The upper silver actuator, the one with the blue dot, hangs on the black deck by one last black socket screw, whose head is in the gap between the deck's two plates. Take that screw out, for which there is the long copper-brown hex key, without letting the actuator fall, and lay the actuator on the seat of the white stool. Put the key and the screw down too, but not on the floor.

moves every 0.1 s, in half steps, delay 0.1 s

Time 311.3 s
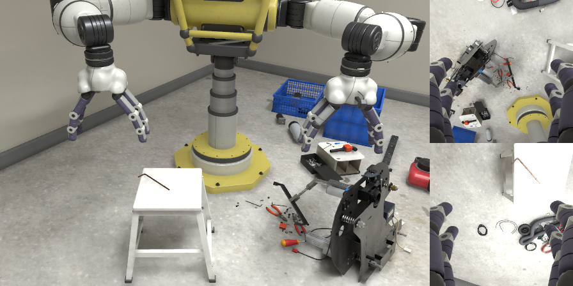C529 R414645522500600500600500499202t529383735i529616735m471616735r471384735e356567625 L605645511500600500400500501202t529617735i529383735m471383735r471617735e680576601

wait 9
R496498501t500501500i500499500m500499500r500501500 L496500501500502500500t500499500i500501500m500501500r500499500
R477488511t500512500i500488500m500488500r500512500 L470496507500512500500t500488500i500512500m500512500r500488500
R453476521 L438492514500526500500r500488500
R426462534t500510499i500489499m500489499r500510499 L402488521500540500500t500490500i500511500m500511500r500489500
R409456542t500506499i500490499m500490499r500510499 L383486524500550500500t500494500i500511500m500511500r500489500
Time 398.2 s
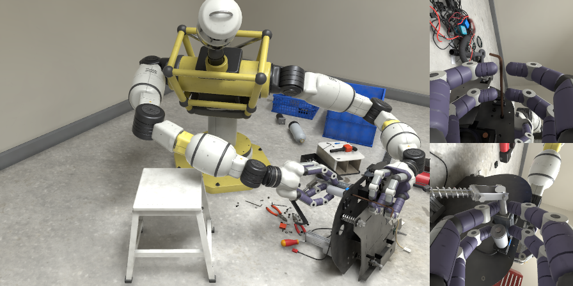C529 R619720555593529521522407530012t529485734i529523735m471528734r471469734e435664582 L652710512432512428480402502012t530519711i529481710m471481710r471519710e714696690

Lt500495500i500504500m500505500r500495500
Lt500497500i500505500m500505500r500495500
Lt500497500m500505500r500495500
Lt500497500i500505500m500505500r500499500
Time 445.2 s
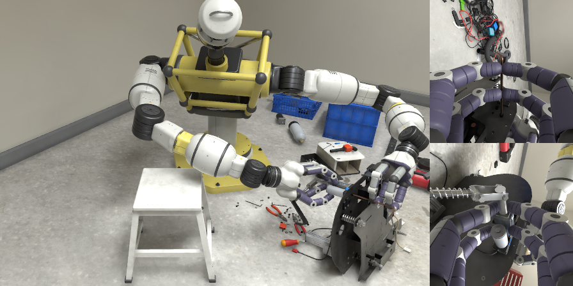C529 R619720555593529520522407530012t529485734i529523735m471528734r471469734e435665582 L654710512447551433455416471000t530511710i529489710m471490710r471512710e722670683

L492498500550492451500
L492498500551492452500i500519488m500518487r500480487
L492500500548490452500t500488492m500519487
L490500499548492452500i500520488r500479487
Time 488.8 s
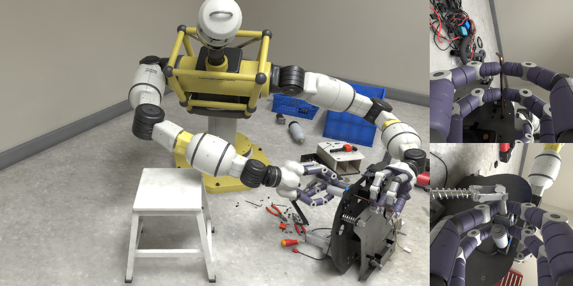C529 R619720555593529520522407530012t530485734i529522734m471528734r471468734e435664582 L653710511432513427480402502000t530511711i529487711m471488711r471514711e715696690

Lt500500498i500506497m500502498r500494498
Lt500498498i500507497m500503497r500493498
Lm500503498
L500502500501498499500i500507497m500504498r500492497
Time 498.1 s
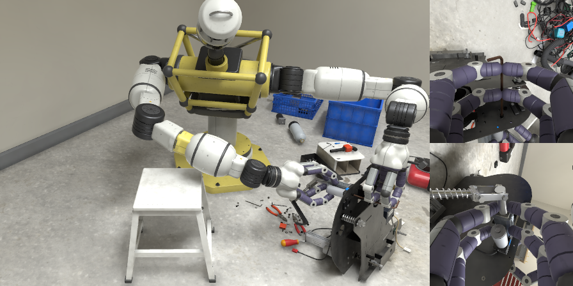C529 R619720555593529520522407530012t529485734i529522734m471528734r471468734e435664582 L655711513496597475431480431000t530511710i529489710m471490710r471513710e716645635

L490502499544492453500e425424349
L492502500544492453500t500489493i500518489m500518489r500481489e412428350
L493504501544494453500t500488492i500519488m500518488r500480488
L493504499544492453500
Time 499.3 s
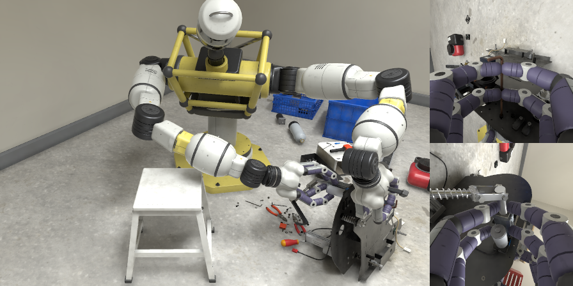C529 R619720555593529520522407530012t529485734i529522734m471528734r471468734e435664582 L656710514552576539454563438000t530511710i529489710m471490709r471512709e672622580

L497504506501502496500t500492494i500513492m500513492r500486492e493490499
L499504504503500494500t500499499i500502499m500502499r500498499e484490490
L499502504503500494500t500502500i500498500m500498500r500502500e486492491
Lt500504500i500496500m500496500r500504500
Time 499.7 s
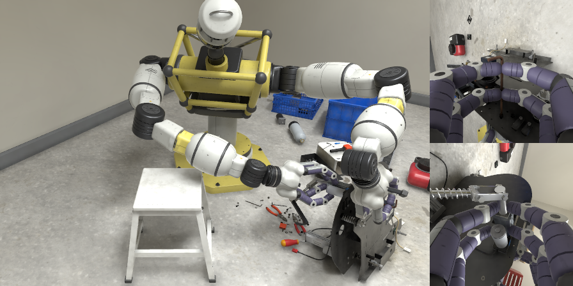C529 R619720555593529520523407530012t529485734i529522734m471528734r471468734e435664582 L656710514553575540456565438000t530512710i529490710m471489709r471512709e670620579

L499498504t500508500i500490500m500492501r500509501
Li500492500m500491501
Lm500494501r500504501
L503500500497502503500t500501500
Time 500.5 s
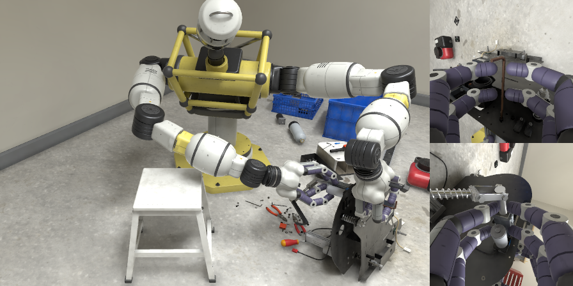C529 R619720555593529520523407530012t529485734i529522734m471528734r471468734e435664582 L656712514543587523444546431015t530521710i529480710m471480710r471520711e685621592

L504500501459508544500
L506500503459508544500e606550632
L504500501460508542500
L503500503460508542500e586570637
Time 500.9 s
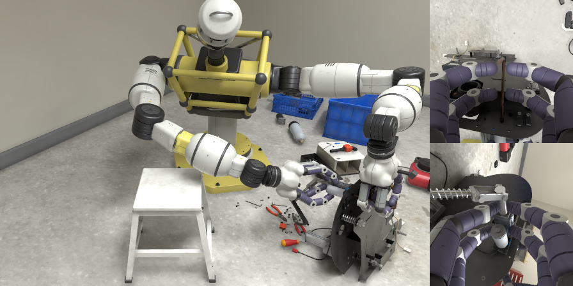C529 R619720555594529520523407530012t529485734i529522734m471528734r471468734e435664582 L656713513521598498433513427015t530521710i529480710m471480710r471520711e701628610

L503502503460510542500
L503502503459510541500
L503504503459510544500
L503502503458508545500
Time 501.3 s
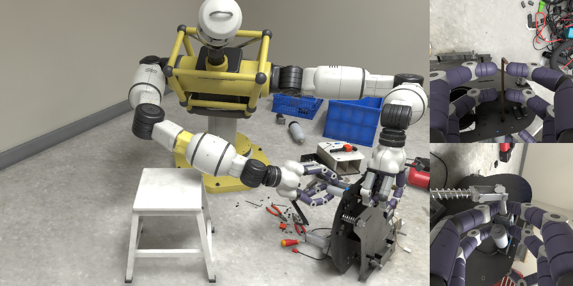C529 R619720555593529520523407530012t529485734i529522734m471528734r471468734e435664582 L655713512490594468430470435015t530521710i529480710m471480710r471520711e718648642

Re510484499 L504502504456510547500e531584653
L506502506453510547500
L504500504449512551500
L511500506446510554500e500586647
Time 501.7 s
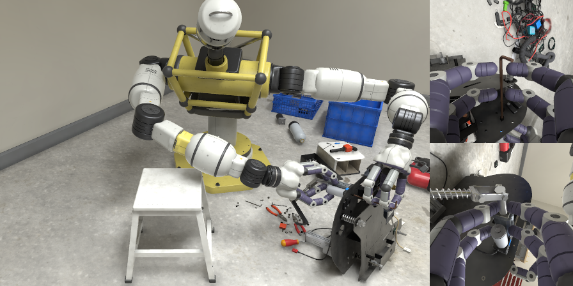C529 R619720555593529520523407530012t529485734i529522734m471528734r471468734e435664582 L653712511461574444440434454015t530521710i529480710m471480710r471520711e722662670

L506500503449510551500e489592610
L507504501455508545500
L507502501459506541500e479590558
L506504500462506538500e475594537
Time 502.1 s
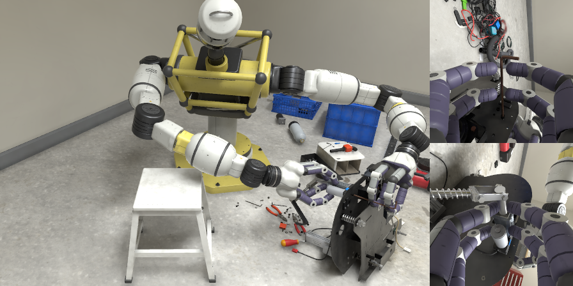C529 R619720555593529520523407530012t529485734i529522734m471528734r471468734e435664582 L653711511440538430462409483015t530520710i529480710m471480710r471520711e720679687

L506504500466506534500e470600524
L504504499473504527500e472588511
L501502499484502516500
hold
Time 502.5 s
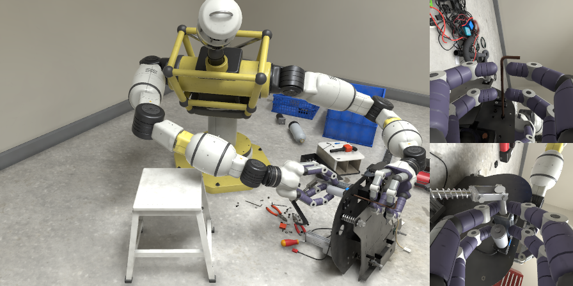C529 R619720555593529520523407530012t529485734i529522734m471528734r471468734e435664582 L653710511433513427479402502015t530520710i529480710m471480710r471520711e715695690

hold
hold
Rt501521491m499468488r499537485 Lt500495500i500505500m500505500r500495500
hold
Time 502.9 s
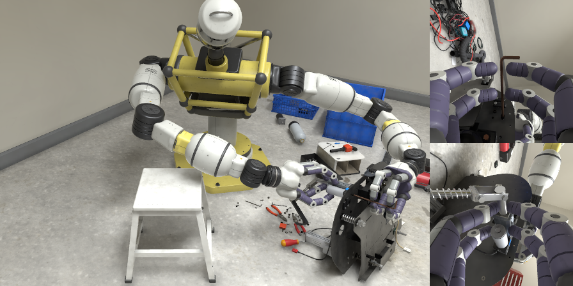C529 R619720555593529520523407530012t529485734i529522734m471528734r471468734e435664582 L653710511433513427480402502013t530519710i529481710m471480710r471519711e715696690

Lt500495500i500505500m500505500r500495500
Lt500496500i500505500m500505500r500495500
Li500505500m500505500r500495500
Lt500497500i500505500m500505500r500500499
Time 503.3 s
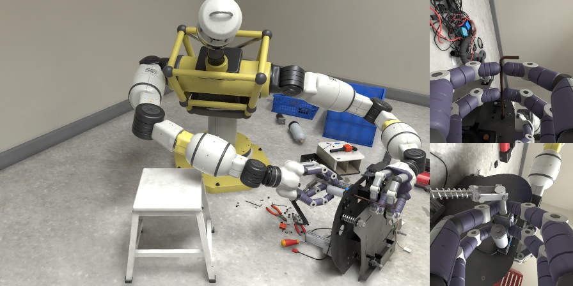C529 R619720555593529520523407530012t529485734i529522734m471528734r471468734e435664582 L653710511433513427480402502001t530513710i529487711m471487711r471514712e715696690

Lt500496500i500499500m500504500r500500499
Lt500500499i500502498m500501499r500496498
Lt500499498i500504497m500503497r500493497
Li500506498m500504498r500493498
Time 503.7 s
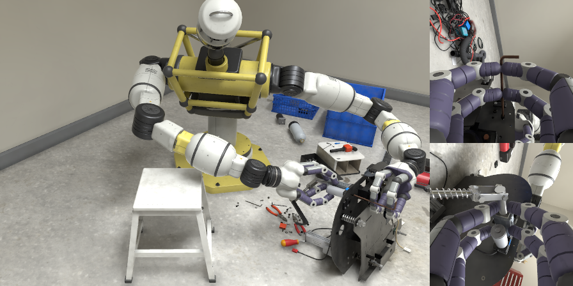C529 R619720555593529520523407530012t529485734i529522734m471528734r471468734e435664582 L653710511433513427480402502000t530512710i529488710m471490710r471514710e715696690

Lt500498499m500504498r500493497
Li500506497m500504498r500492497
L500498506510498490500t500497498i500507496m500505497e513462504
L500494511521496479500m500506497r500491496e523428506
L496488510528494469500t500496498i500508496r500490496e528404494
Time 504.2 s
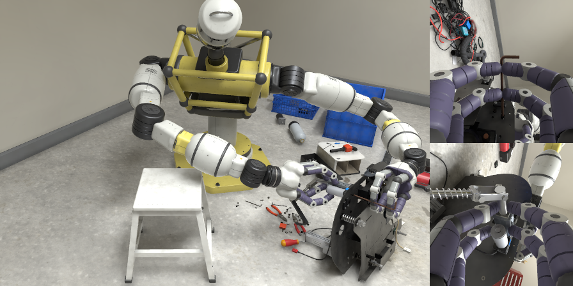C529 R619720555593529520522407530012t529485734i529522734m471528734r471468734e435664582 L654710511433515427479402499000t530511710i529489711m471490710r471513711e715693690

L494494506531494466500i500508496m500508495e527402479
L492496503534494466500t500495498r500490495e521420465
L492498503538494462500t500495497i500509495m500509494r500489494e518422448
L490496501544492456500e516416419
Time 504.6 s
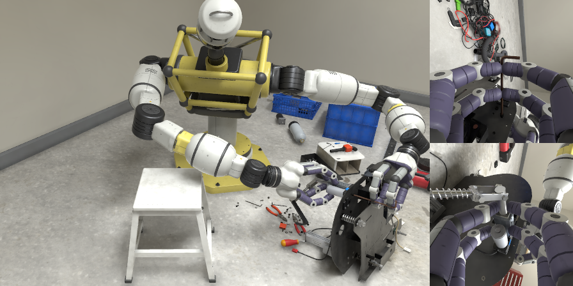C529 R619720555594529520522407530012t529485734i529522734m471528734r471468734e435664582 L654710512445547431458413474000t530511710i529489710m471490710r471512711e721672684

L489496500548492452500t500494496i500511494m500511493r500488493e510416388
L489498500550492451500
L490500499550492451500i500512493m500512492r500487492
L490500499548492452500t500493495i500513493m500513492r500486492
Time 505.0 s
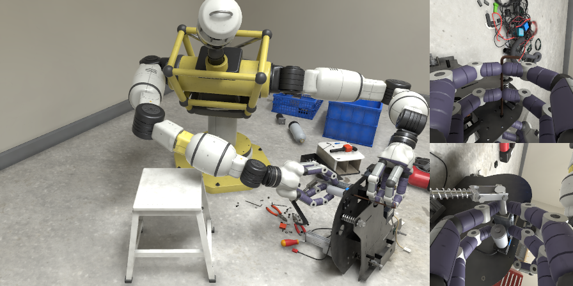C529 R619720555593529520522407530012t529485734i529522734m471528734r471468734e435664582 L655710512465577447440438450000t530511710i529489710m471490710r471512711e722660668

L490500499545492452500
L490502499544492453500t500492495i500514492m500514491r500485491
L490502499544492453500e441424342
L492502500544492453500t500491494i500515491m500515490r500483491e431426349
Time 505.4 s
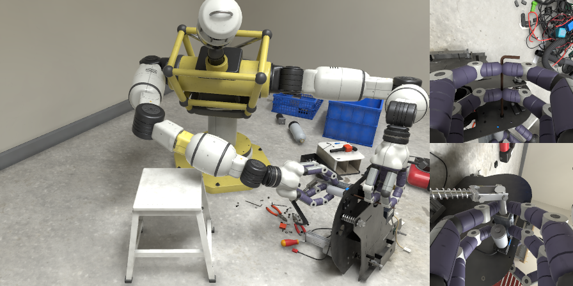C529 R619720555593529520522407530012t529485734i529522734m471528734r471468734e435664583 L655711513497597477430481431000t530511710i529489711m471490710r471513710e714643630

L492502500542492452500
L492504500542492452500t500490494i500516490m500517489r500482490
L492504500544492453500e397448360
L492506500545492452500t499489493i500518489m500518488r500481489
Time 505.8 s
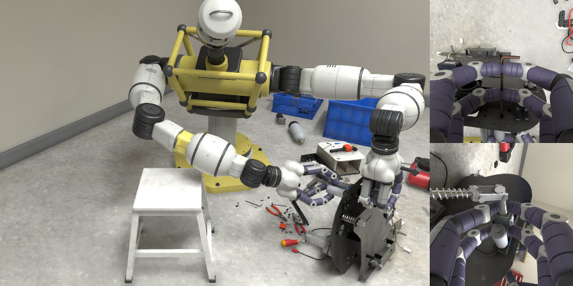C529 R619720555593529520523407530012t529485734i529522734m471528734r471468734e435664582 L656711513525597507436522427000t530511710i529489711m471490710r471513710e697631603

L492506500544494451500
L492506500537496458500t500488492i500519488m500519487r500480488e388462399
L493506501528498466500i500520487m500519488r500479488e403448428
L496500504513500479500
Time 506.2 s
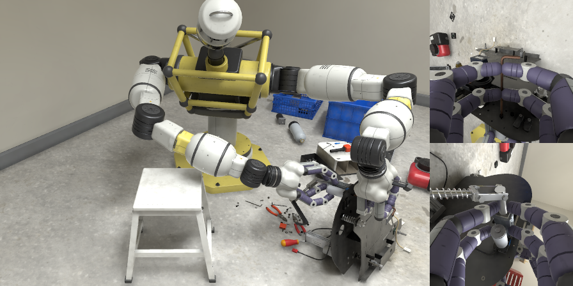C529 R619720555593529520522407530012t529485734i529522734m471528734r471468734e435664582 L656711514548580536451558436000t529512710i529490711m471490710r471512710e675624581

L496502504t500487491i500521486m500521487r500478487
hold
Lt500486490i500522485m500522486r500476486
Lt500489493i500517489m500517490r500482490
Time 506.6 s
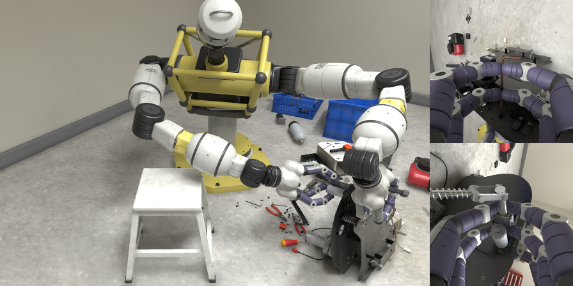C529 R619720555593529520523407530012t529485734i529522734m471528734r471468734e435664582 L656710514552576539455564438000t530512710i529490711m471490710r471512710e672622579

L497504506501502496500t500496498i500506497m500506497r500493497e493488499
L497504506503502494500t500501500i500499500m500499500r500501500e486484494
Lt500504500i500497500m500497500r500503500e490490496
Lt500506500i500495500m500495500r500506500
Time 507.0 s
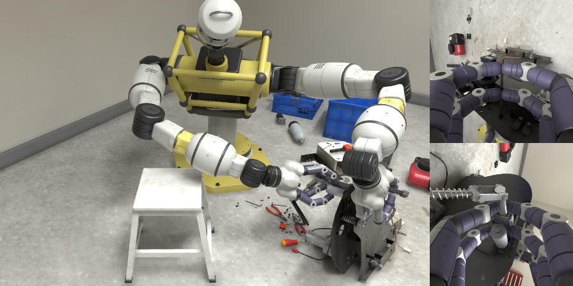C529 R619720555593529520523407530012t529485734i529522734m471528734r471468734e435664582 L656710514553575540455565438000t530512711i529490711m471489710r471512710e670620579

Lt500507500i500491500m500491501r500509501
Lr500508501
Lr500503501
L503500500497502503500
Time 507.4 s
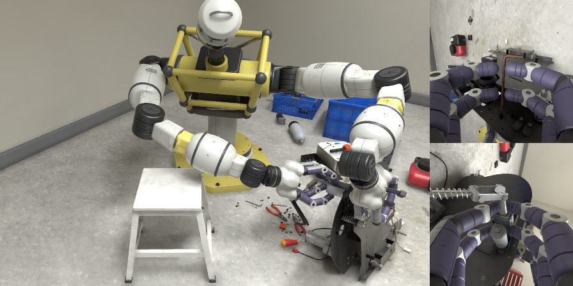C529 R619720555593529520523407530012t529485734i529522734m471528734r471468734e435664582 L656710514554574539456565439013t530520711i529481711m471481711r471522711e670620579

L507506501484504516500r500499500
L510508504470506530500
L510506504462508538500
L506502503458508542500
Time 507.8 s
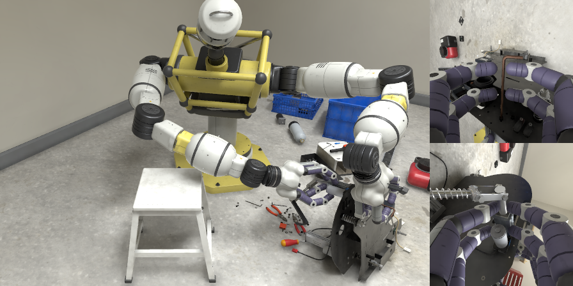C529 R619720555593529520523407530012t529485734i529522734m471528734r471468734e435664582 L657712514546585527446551433015t530520711i529480711m471480711r471521711e685621591

L506500500459508544500
L504498501459508544500
L504500501460508542500e595554634
L504500504459508544500
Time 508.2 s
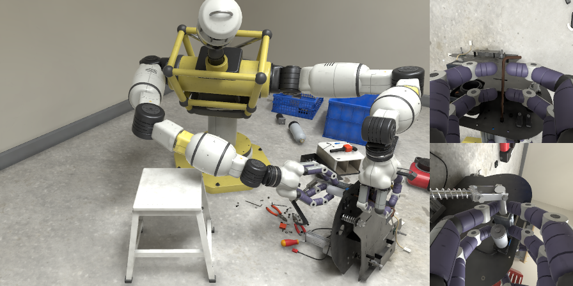C529 R619720555593529520523407530012t529485734i529522734m471528734r471468734e435664582 L656713513521598498432513427015t530520711i529480711m471480711r471521711e705631616

L503500503460510542500
L504502504460510542500
L501502501459508541500
L503502503456508544500e542598647
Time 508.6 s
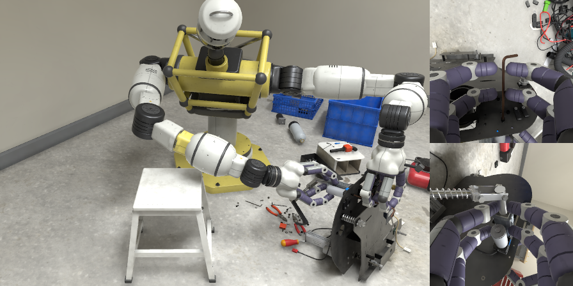C529 R619720555593529520523407530012t529485734i529522734m471528734r471468734e435664582 L655713512493595471429475434015t530520711i529480711m471480711r471521711e718648643

L504502504456510547500e532584651
L506502506455510548500
L507502504450512549500
L508500503448510552500
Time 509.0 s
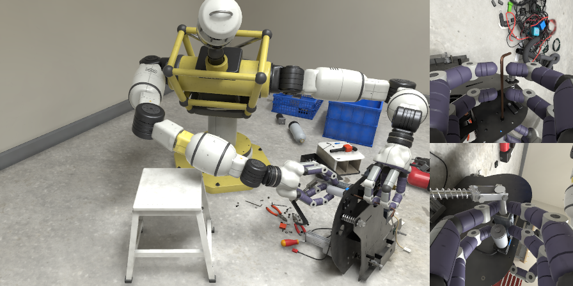C529 R619720555593529520523407530012t529485734i529522734m471528734r471468734e435664582 L654712511465577447438438451015t530520711i529480711m471480711r471521711e722662670

L506500503449510551500e489592610
L507504501455508545500
L507504501459508541500e479592555
L504504501462506538500e475592537
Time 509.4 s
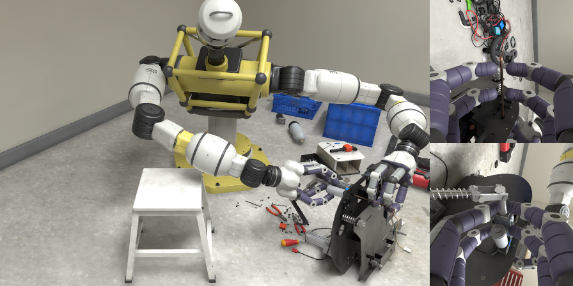C529 R619720555593529520523407530012t529485734i529522734m471528734r471468734e435664582 L653711511443546432457413477015t530520711i529480711m471480711r471521711e721676685

L506504500466506534500e470598524
L503506500473504527500e472588511
L501502499484502516500
hold
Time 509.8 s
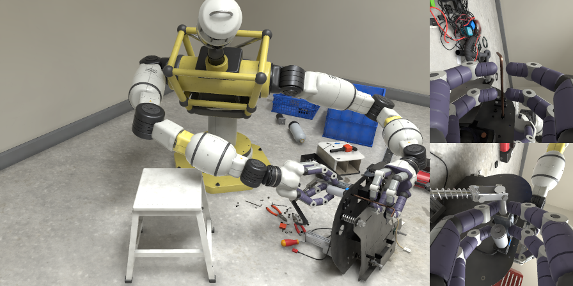C529 R619720555593529520523407530012t529485734i529522734m471528734r471468734e435664582 L653710511433514427479402501015t530520711i529480711m471480711r471521711e715695690

hold
hold
L500502500t500495500i500506500m500505500r500494500
hold
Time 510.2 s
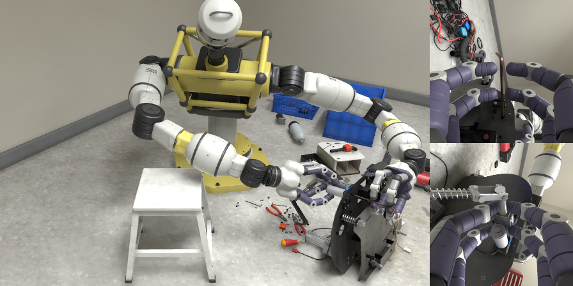C529 R619720555593529520523407530012t529485734i529522734m471528734r471468734e435664582 L653710511433512427480402502014t530520711i529480711m471480711r471521711e715695690

Lt500495500i500506500m500505500r500494500
Lt500496500i500506500m500505500r500494500
Lt500496500i500506500m500505500r500499500
Lt500496500i500501499m500505500r500500499
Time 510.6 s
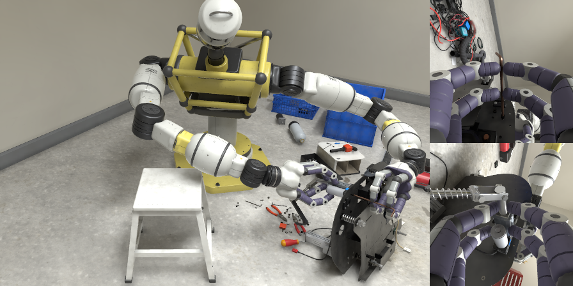C529 R619720555593529520523407530012t529485734i529522734m471528734r471468734e435664582 L653710511433512427480402502001t530513711i529487712m471486711r471515712e715695690

Lt500500499i500503498m500502499r500496498
Lt500499498i500505496m500503497r500493496
Lt500498498i500507497m500504497r500492497
hold
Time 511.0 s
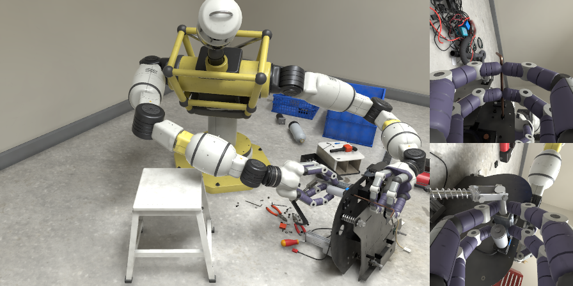C529 R619720555593529520523407530012t529485734i529522734m471528734r471468734e435664582 L653710511433512427480402502000t530512710i529488711m471490710r471514711e715695690

Li500507497m500504498r500492497
L501500501504500496500m500505498e504488501
L501496507514498486500t500496498i500508496m500505497r500491496e516454504
L499492510524494473500i500509495m500506497e524422501
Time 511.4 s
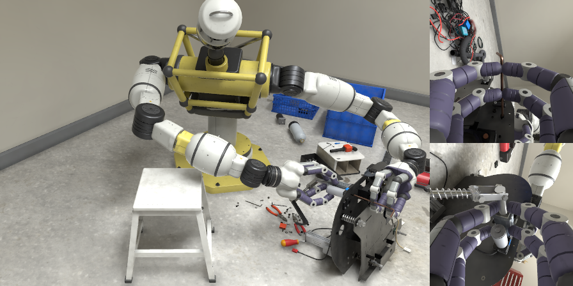C529 R619720555593529520523407530012t529485734i529522734m471528734r471468734e435664582 L653710511433514427480402500000t530512710i529489711m471490710r471513711e715694690

L496490507530494468500m500507495r500491495e528402489
L493494504531494466500t500495497i500509495m500508495r500490495e524410476
L492496503534496466500t500494497i500510495m500509494r500490494e520420458
L492496503540494460500e517420435
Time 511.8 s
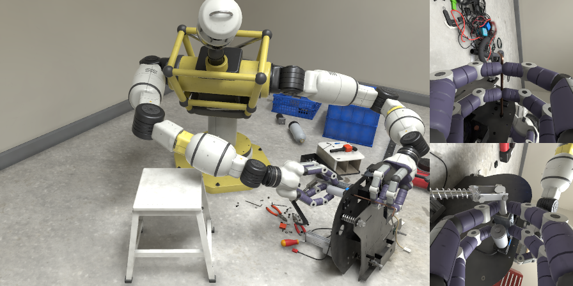C529 R619720555593529520522407530012t529485734i529522734m471528734r471468734e435664582 L654710512443543430460411478000t530512710i529490711m471490710r471512711e721674686

L490498501547492453500t500493496i500511494m500510493r500488493e514416407
L492496500550492451500e507420380
L490498499550492451500i500513493m500511493r500487493
L490500499548492452500t500492495m500512492r500486492
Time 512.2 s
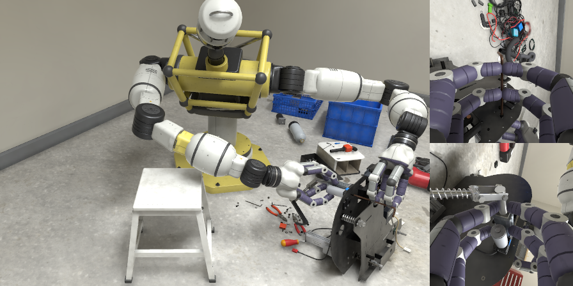C529 R619720555593529520523407530012t529485734i529522734m471528734r471468734e435664582 L655710512464576446440437451000t530512710i529489711m471490710r471512711e722659665

L490500499548492452500i500514492m500513492
L490502499547492453500
L490502499545492452500t500491494i500515491m500514491r500484491
Re506484500 L492502500544494453500e437424346
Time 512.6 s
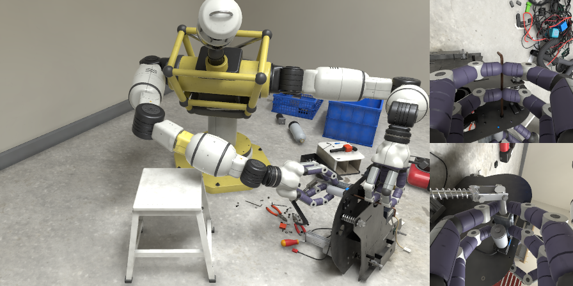C529 R619720555593529520522407530012t529485734i529522734m471528734r471468734e435664582 L655711513493596472431475432000t530512711i529490711m471490710r471512711e716645635

L490502499544494453500t500490493i500517490m500515490r500483490
L492502500542494455500
L493504499542492452500t500489493i500518489m500517489r500482490
L493504499542492452500e394448366
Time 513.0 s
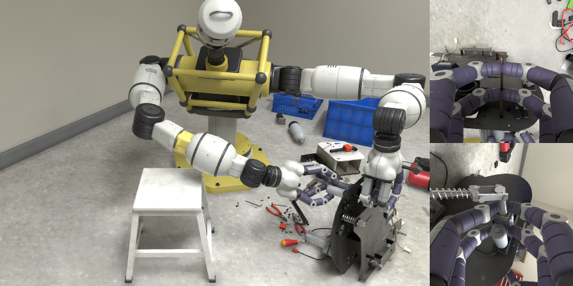C529 R619720555593529520523407530012t529485734i529522734m471528734r471468734e435664582 L655711513521598502434516427000t530512710i529490711m471490710r471512710e700633606

L493506499544494451500t500488492i500519488m500518488r500481489
L492506500541496453500
L493506499535496462500t500487491i500520487m500519487r500479488e390464404
L496504501523498472500e417450442
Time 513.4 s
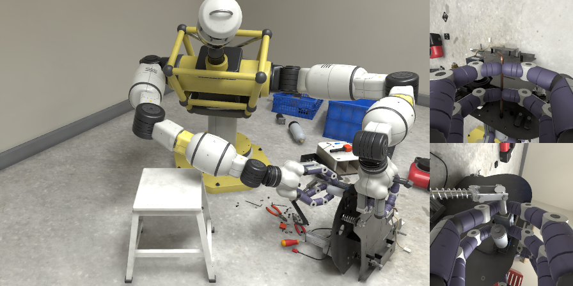C529 R619720555593529520523407530012t529485734i529522734m471528734r471468734e435664582 L656711514546583532448554434000t530512711i529490711m471490710r471512710e678626583

Li500522486m500520487r500478487
hold
L499502504499504496500t500486490i500523485m500521486r500477486
L500502506
